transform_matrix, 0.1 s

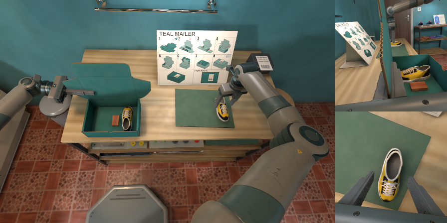R 623 -572 60, -1 0 -100, 15 -99 0, 80. L 646 93 152, -1 -99 -14, -100 0 5, 2. Base. Camera 190 -222 830, 45 -5 -89, -3 -100 4
right matrix: 0.988 0.152 -0.008 0.623 0.152 -0.988 0.002 -0.572 -0.007 -0.003 -1.000 0.060; gripper: 0.080
left matrix: 0.052 -0.999 -0.007 0.646 -0.145 -0.001 -0.989 0.093 0.988 0.053 -0.145 0.152; gripper: 0.002
base: 0.000 0.000 0.000

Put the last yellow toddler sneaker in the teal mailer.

right matrix: 0.988 0.154 -0.004 0.623 0.154 -0.988 -0.001 -0.572 -0.004 0.001 -1.000 0.032
left matrix: 0.053 -0.999 -0.007 0.645 -0.138 -0.001 -0.990 0.093 0.989 0.053 -0.138 0.153; gripper: 0.000
